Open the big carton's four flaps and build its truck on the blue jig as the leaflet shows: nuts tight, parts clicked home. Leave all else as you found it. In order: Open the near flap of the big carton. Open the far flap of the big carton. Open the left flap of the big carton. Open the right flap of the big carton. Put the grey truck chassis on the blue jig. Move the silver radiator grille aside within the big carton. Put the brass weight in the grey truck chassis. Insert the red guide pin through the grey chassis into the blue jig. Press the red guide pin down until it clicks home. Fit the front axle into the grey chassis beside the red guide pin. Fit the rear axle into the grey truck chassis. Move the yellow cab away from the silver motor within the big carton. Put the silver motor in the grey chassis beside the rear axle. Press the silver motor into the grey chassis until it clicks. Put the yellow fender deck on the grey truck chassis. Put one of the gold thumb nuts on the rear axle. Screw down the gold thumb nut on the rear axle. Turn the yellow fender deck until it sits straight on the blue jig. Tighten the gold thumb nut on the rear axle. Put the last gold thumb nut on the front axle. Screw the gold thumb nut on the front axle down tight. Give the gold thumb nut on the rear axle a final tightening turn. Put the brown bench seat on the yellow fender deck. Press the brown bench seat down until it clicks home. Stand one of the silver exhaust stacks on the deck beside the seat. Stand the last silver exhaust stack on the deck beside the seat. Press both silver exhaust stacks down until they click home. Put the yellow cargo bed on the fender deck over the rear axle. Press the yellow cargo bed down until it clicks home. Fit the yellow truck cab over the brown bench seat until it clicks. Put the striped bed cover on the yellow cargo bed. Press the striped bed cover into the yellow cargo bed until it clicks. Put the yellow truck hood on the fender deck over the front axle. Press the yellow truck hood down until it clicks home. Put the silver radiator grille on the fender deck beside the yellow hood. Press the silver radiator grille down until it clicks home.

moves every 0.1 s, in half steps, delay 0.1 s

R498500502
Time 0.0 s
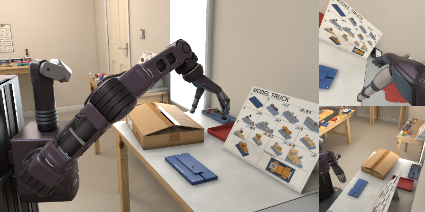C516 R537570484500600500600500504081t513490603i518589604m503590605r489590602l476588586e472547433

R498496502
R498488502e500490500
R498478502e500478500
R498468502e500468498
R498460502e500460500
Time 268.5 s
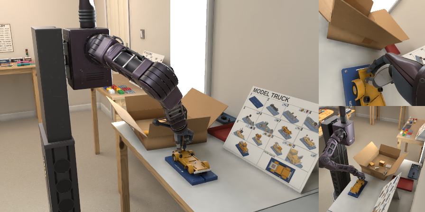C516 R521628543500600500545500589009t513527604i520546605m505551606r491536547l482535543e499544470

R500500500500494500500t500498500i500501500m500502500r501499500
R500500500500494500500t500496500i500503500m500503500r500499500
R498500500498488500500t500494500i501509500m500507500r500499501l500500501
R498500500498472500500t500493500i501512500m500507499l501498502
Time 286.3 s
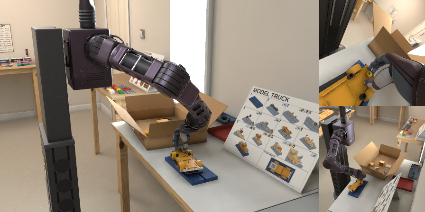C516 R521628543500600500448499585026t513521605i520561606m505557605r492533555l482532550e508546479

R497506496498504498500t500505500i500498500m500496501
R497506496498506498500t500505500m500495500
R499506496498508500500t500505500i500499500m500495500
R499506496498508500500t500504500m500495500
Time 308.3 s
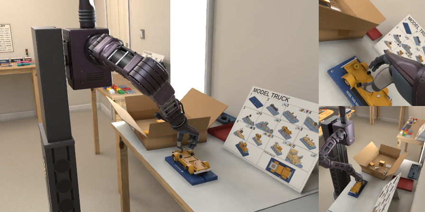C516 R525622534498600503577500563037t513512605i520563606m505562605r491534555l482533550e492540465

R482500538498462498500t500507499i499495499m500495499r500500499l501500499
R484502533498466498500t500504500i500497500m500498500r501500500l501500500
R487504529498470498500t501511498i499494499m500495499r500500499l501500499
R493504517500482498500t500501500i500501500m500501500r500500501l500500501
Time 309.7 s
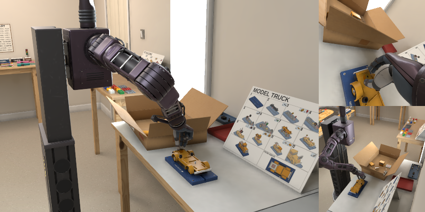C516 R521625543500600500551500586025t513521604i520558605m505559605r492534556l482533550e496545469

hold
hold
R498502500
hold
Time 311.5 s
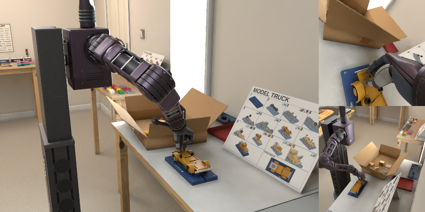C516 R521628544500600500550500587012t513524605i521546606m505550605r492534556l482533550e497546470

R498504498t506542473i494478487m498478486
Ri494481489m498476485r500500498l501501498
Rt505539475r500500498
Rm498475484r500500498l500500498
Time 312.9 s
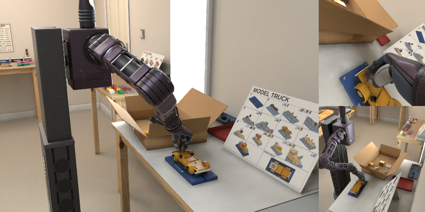C516 R520628543500600501576500565004t514530603i520542604m505550605r492535548l482534543e496549470

R502504498498572500500t504538476i495484491r499501499l500501499
R502504498498568500500
R500504498498560500500
R499504496498538500500e509522519
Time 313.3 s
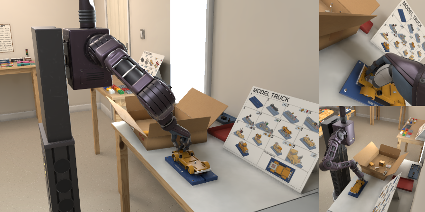C516 R521628544501600501597499522004t514530603i520542604m505550605r491535547l482535543e497557474

hold
hold
hold
R499502496500498500500t501522491i497492496m499485493
R501502496500496500500t500499500i500499500m500499500
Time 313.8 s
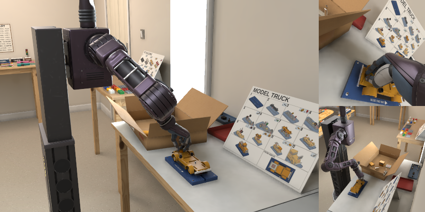C516 R521628544501600500599499512004t513530603i520542604m505550605r491535547l482535542e499560477

R501502496498494500500t500498500i500502500m500502500
R501502496498492500500t500497500i501503500m501504500
R500502498498492500500t500493500i500514501m501509500r500500501l500500501
R500500498500490500500t499492500i500515499m501509499r501498503l501497503
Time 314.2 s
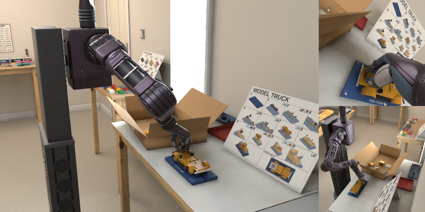C516 R521628544501600500599499516010t514526604i521545605m505552606r491535547l482535542e498559476

R500498500500476500500t499494500i500515499m500504499r500499505l500499504
R498496502500456500500t499499501i499506500m500501500r500499504l501498505
R498496502500436500500i499500501m500499501
R500494500500422500500i499497501r500500502l501499503
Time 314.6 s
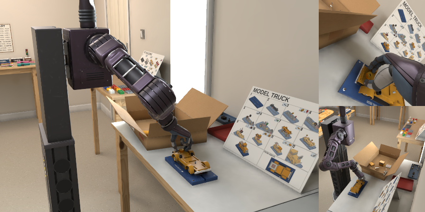C516 R521628543501600500594499534028t513519604i521561604m505559605r491534551l482533546e497556473

R500494500500414500500t500501500m500499500
R498496500500410502500r500500502
R500496502500422502500r500500502l500500501
R502496502502438500500
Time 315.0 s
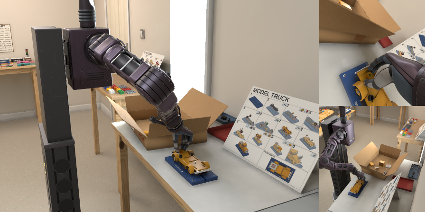C516 R520628543500600499559501581024t512521605i520558605m505558605r492534553l482532549e496547469

R500498502502446500500
R498500502500448500500r500500501e529476515
R500500502500448500500
R502498502498448498500
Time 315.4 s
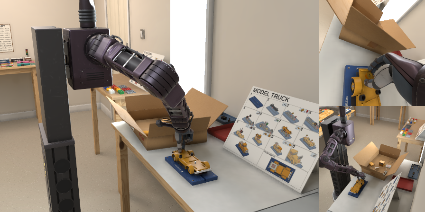C516 R521627543500600500521500598024t512521605i520558605m505558605r492534555l482532550e500542471

R498498502500448500500
R496500503500442500500e510516512
R496500503500422500500
R496498503500406500500
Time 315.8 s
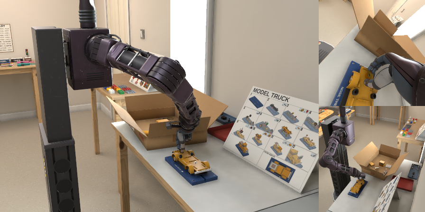C516 R521627543501600500483500599024t512521605i520558605m505558605r492534555l482532550e504542474

R499498504500400502500
R500500502500402500500
R500500502498404500500e545512559
R500500502498406498500e548502565
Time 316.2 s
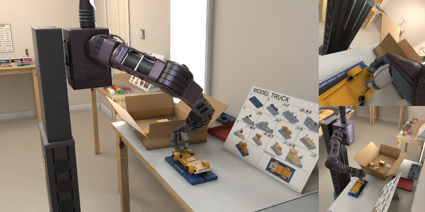C516 R521627543500600501424500565024t512521605i520558605m505558605r492534555l482532550e512546483

R500502500498410498500
R500504500498414498500e540492564
R500506500498420498500e540478568
R500504500498434498500e535472561
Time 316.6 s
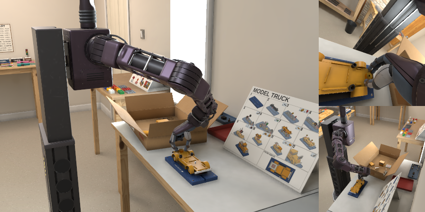C516 R521628543500600501400500507024t512521605i520558605m505558605r492534555l482532550e520547496

R500502500498464500500
hold
hold
R498498500500500498500
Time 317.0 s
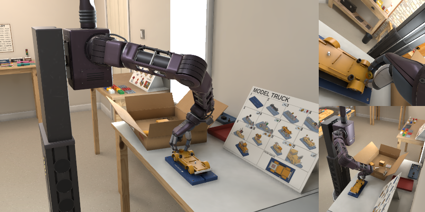C516 R521628543500600500403500477024t512521605i520558605m505557605r492534555l482532550e525543504

hold
hold
R498500500500502500500t500504500i500496500m500497500
R498500500500506500500t500505500i500495500m500495500
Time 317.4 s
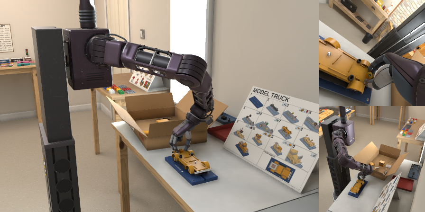C516 R521628543500600500403500477024t512521605i520557605m505557605r492534555l482532550e525543504

R498500500500508500500t500505500i500495500
R498500500500508500500t500505500i500495500m500495500
R498500500500508500500t500505500i500495500m500495500
R496500501500510500500t500500499i500495500m500495500
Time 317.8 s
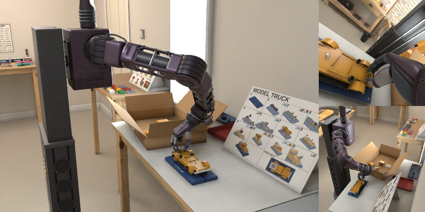C516 R521628543500600500402500482014t512526605i520552606m505552605r492534555l482532550e524543503

R498500500500524500500t500503499i500499499m500499499
R498500500500542500500t501508498i499498499m500498499r500500499
R498500502500562500500t502514497i499497499m500497498r500500497l500500498e481498461
R498500502500576500500t502514496i499495499m500494498l501500498
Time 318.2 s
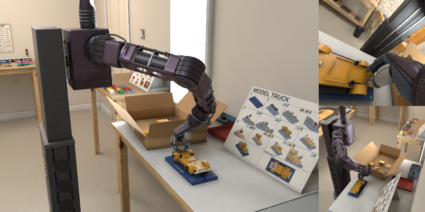C516 R521628543500600500400500504012t512526605i520550605m505552605r492534555l482532550e523544500

R496500503500584500500m499493497
R496500503500586500500r500500498l501501498e466494443
R498500502500580500500t504513496r500500498
R500500502500570500500r500500498l500500498
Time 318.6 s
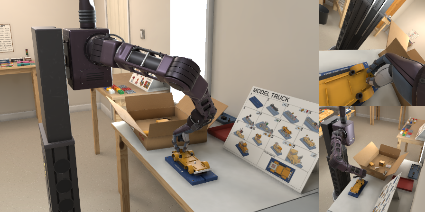C516 R521628542500600500420500560010t509527604i520548605m505551605r492534552l483533547e517543489

R498500502502544500500t507513496r500500498l500500498
Rr500500498
hold
Ri499496498r500501498l500501498
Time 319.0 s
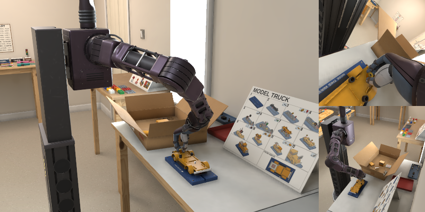C516 R521628543500600501438500578009t510528604i520548605m505551605r492534550l482533545e512542483

hold
R498500502500502500500t503507498i500498499m500497499r500500499l500500499
R500500502498504500500t499500500i500500501m500500501r500499501l500500501
R500500502498506498500t500498500i500502500m500502500
R500500502500508498500t501496500i500504500m500505500l500500501
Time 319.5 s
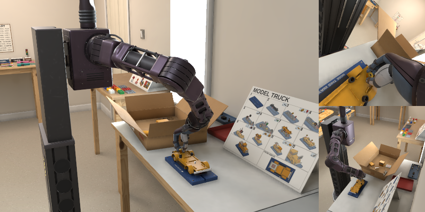C516 R521628543500600500439500579010t509527604i520548605m505551605r492534548l482534544e512542483

R500500502500518500500t501496500i500505500m500505500
R500498502500536500500m500505500
R498498502500556500500e479486475
R496498501500572500500m500503501
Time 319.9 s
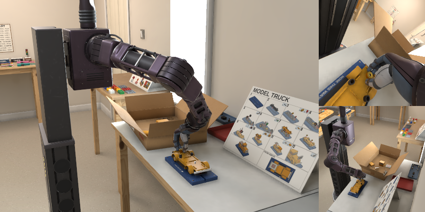C516 R521628543500600500450500587018t510523604i520553605m505555605r492533549l482534545e510542480

R498498500500572500500m500502501e470490469
R498500502500560500500m500499500
R498500502500550500500e483502487
R499500504500546500500i499502500
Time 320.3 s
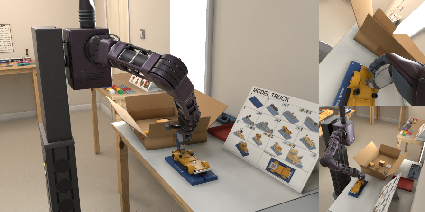C516 R521628542500600500496500600020t510522604i520553605m505558605r492533549l482534545e506539475

R499500504500548500500m500499500
R499502504500552500500e464532478
R502502502500548498500i500504501
R504502501502528498500i501505501
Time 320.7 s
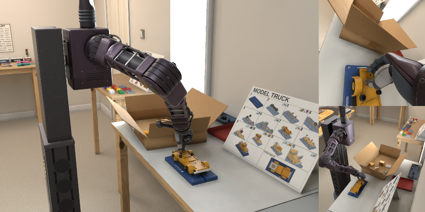C516 R520628543499600500530501595018t510522604i519551604m505556605r492533549l482534545e500543471

R504502501i501506501
hold
Ri501506502
hold
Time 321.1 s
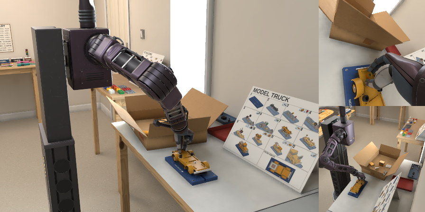C516 R521628543500600501542499591019t510522604i519552604m505556605r492533549l482534545e498544470

hold
Rt503506500i501505501m501496500r500500506l501499505
Ri501503500
Rm500496500
Rt501505500i500503501m500495500l500500502
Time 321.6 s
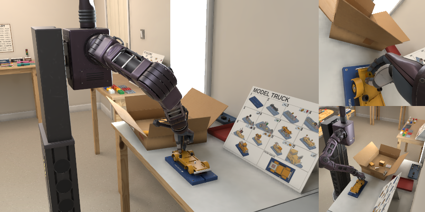C516 R521628543501600501542499591014t512526605i520553604m506553605r492533555l482533549e498544470

Rt501504499i500500501m500499500
Rm500499499r500501498l500501499
Rr500500498l500500498
Ri500501500r500500497
Rt500504499r500500498l500500498
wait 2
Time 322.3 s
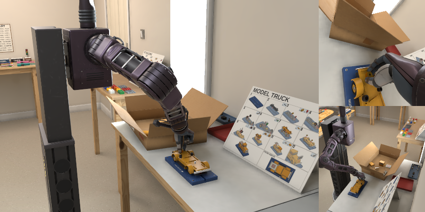C516 R521628543501600501542499591013t512527605i519552605m505552605r492534552l482533547e498544470

Rr500501499l500501499
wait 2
R498502502498502500500t501508498i500499500m500497499
R498502502498506500500t503522491i499492497m499490496
R498502502500508500500t505535480i498484493m499483491r500500499l500500499
R500502502500510500500t507541473i497480491m499479488r500500498l500500498
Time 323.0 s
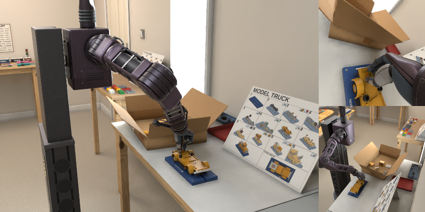C516 R521628543500600500544500590010t512529604i519551604m505552605r492535551l482534546e498545470

R501502504500518500500t506539474
R501502504500530500500t505537477i496483493m497480489r500500498
R499500506500544500500t507537476r500501498l500501498
R499500506500554500500t509538474i493484492m500481489
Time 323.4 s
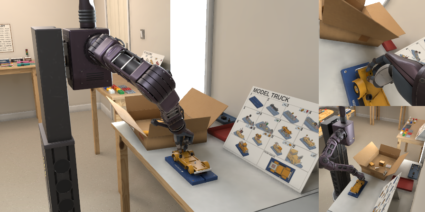C516 R521629542500600500558500581005t510531603i523549604m505550604r492535549l482534545e497546470

R501500504500562500500i495482491
R503500504500564500500r499501499
R504502501500564500500
R504502499500562500500
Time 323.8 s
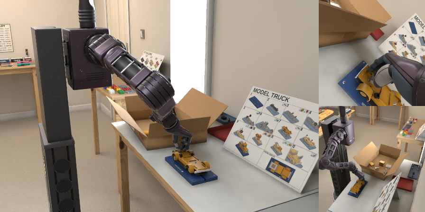C516 R521628543500600500587500550006t506531603i518550604m503551605r492536548l481535543e497551471

R504502499498558498500
R504502497498550498500t515537475i498481490m501479487
R502502498498532500500
R502502498
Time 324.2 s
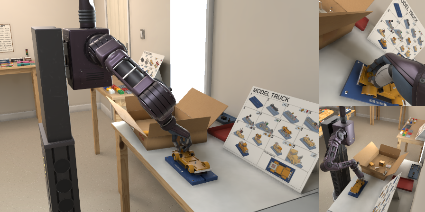C516 R521628543500600500599500514005t506532602i521548604m503551605r491536547l481535543e498559476

hold
Rt511534476i493484493m501483490
hold
hold
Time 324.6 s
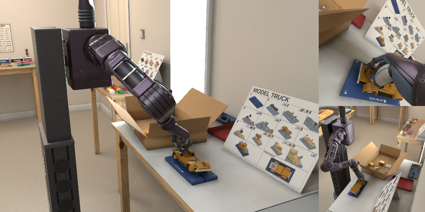C516 R520628543500600500599500511000t509538600i527549604m504543601r491536547l481535543e498561476

Rt510532478i489480491m500488493
R505502503500498500500t509531479i489481492m501488494
R500502502500494500500t507521489i491486495m500494498r500500501l500500501
R498502502500492500500t504499501i494495498m500506503r500499503l500499503
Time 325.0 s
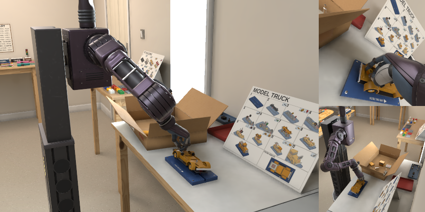C516 R520628543500600501599499511000t509539600i526551605m504541601r491536547l481535543e498560476

R498502502t504484504i494504500m501514504r500498507l501498506
R500502502498496500500t505482504i496505500m502517505l501499503
R503504504498494500500t504480503i495502499m502519504l500500502
R505504505498492500500t502479503m503520505r500499502l500500501
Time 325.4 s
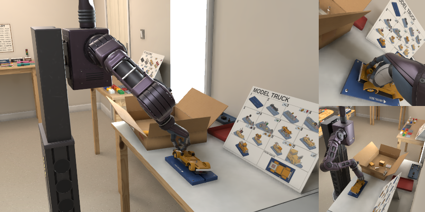C516 R520628543501600500599499515006t513534602i524559606m504544601r491534554l482533548e497560475

R505506505500490500500t501480503i495496499m503522506r500500501
R505506507500486502500t499483502i497495499m504524507r500500501
R504504509500472502500t498484502i497494498m505526507l500500501
R504504509500456500500t497493501i498492499m505528508
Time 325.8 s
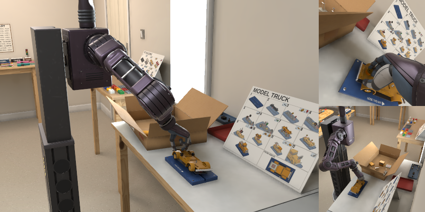C516 R520627542500600500597500523025t516516605i519562606m505546600r491534555l482533549e497558474

R502504512500442500500t495498500i499491498m505531507
R502504512500434500500t492500500i499490498m505534508l501500501
R500504514500434500500t488501501i499489498m506536508
R500506514502442500500t486502501i499490498m506537507
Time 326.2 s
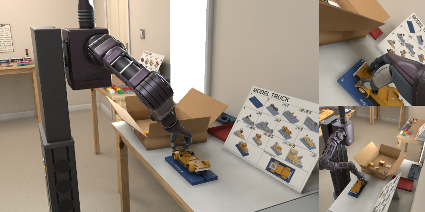C516 R520627542500600500581500558032t518515605i518556605m507563606r491534555l482533549e496551470

R502506502500466500500t495507500i501501501m498498499
Rt497509499i502504501m496500497
Ri502505501m496497497
Rm498491498
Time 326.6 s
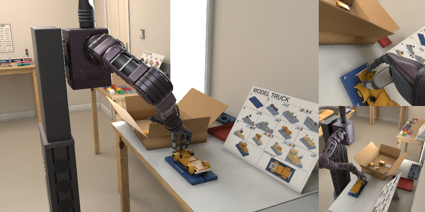C516 R520627544500600500568500573036t516517605i519555605m507576606r491534555l482533550e496548470

Rm499488499
Rm499488500
Rm500488500
Rt501512497i499496499m500495499
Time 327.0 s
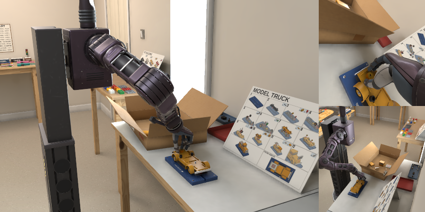C516 R521628543500600501568500573026t513521605i520555604m505565605r491534555l482533550e496548469

Rt503529488i498487496m500489496r500500498l500500498
Rt503531487i498485496m499490496
Rt501516494i499492498m500496499r500500497l501500498
Rt500504499i500496499m500503501l501500498
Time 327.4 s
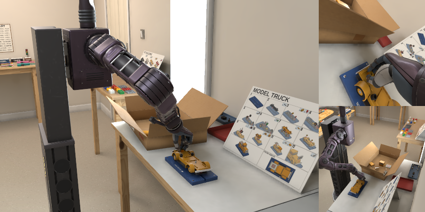C516 R520628543500600501568500573008t514533602i519551604m505556603r491534554l482533548e496548469

Rt500502500i500497500m500503501r500500498
Rr500500498l500500498
Rr500500498l500500498
Rt500509498i499495499m500498500r500500498
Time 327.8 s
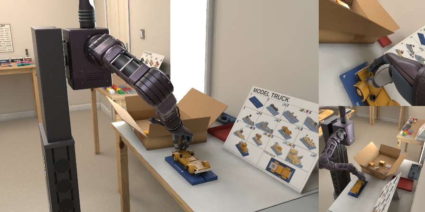C516 R520628543500600500568500573013t514529603i520550605m505559604r491534551l482533546e496548469

hold
Rt501518493i499491497m500494498r500501498l500501498
R500502502500502500500t503527486i498486494m500490496
Rt503527486r500501498
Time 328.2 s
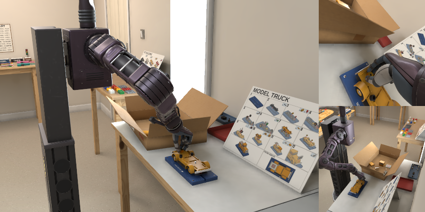C516 R520628543500600500568500573009t514531604i520550605m505555603r492534549l482534544e496548469

Rt503527486i497485494m500492497l500501499
Rt503524487i497488495m500490496r500501499
Rr500501499
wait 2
R502502502t502517493i499492497m500492498
Rt500505498i500497499m500498499
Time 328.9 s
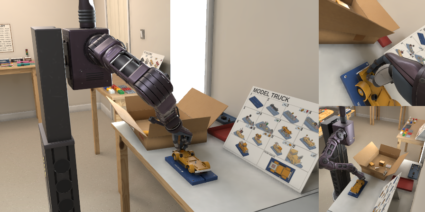C516 R520628543500600501568500573005t513534602i519547604m505556603r492536547l482535543e496548469

R500502502t500499500i500501500m500501500
Rt500497500i500503500m500503500
Rt500497499i500505500m500505500
R502498502
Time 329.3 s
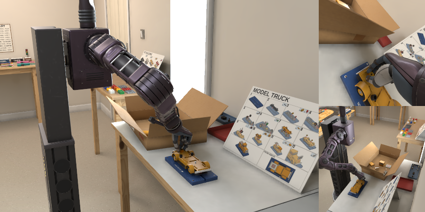C516 R520628543500600501568500573009t513530603i519548604m505557603r492536547l482535543e496549469

R500486502t500498500i500505501m500501500
R500472502i499505501m500496500
R500466500t500498501i499504501m500494500r500500501
R500466502t500495501i500504501m500497501r500498502l500499501
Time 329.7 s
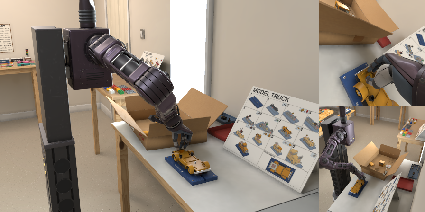C516 R520626543500600501569500573015t513528603i519553604m505559603r492536547l482535543e495547469

R498478502t500494502r500499505l500498504
Rt500495501i501503500m500502501r500499504l500499503
R500498502t500497501i501502500m500502501l501499505
Rt500498500r500500502
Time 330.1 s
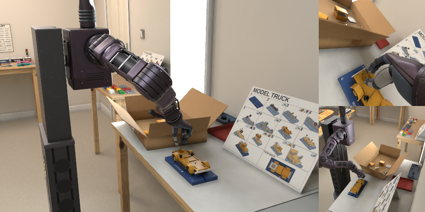C516 R520621543500600501568500573021t513523604i519556605m505556604r492534551l482534546e495544468

Rl501499503
Rr500500502
Rr500500502l500500501
Rl500500501
hold
Rt504501500i500504501m500501501r500500501
